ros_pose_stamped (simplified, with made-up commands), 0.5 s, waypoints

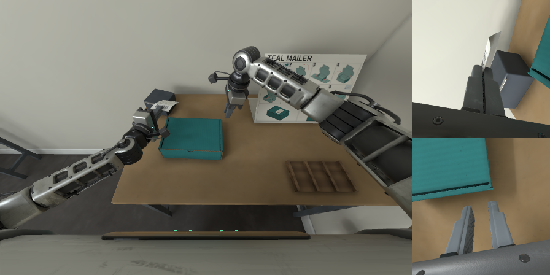R 515 -87 132, 0 13 -99, 100 2 0, 19. L 508 181 158, 97 -20 -14, -14 2 -99, 0. Base. Head 0 55. Camera 112 0 534, 57 0 -82, 0 -100 0
right_pose: {position: {x: 0.5151, y: -0.0867, z: 0.1325}, orientation: {x: -0.699, y: -0.712, z: -0.047, w: 0.048}}
right_gripper: {position: 0.0190}
left_pose: {position: {x: 0.5084, y: 0.1809, z: 0.1581}, orientation: {x: -0.481, y: 0.584, z: -0.508, w: 0.411}}
left_gripper: {position: 0.0001}
base: {forward: 0.0000, left: 0.0000, turn_left: 0.000}
head: {pan: -0.001, tilt: 0.961}

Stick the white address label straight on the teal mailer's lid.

right_pose: {position: {x: 0.5150, y: -0.0867, z: 0.1324}, orientation: {x: -0.699, y: -0.712, z: -0.047, w: 0.048}}
left_pose: {position: {x: 0.4160, y: 0.0369, z: 0.1430}, orientation: {x: -0.553, y: 0.572, z: -0.435, w: 0.422}}
base: {forward: -0.0001, left: 0.0000, turn_left: 0.000}
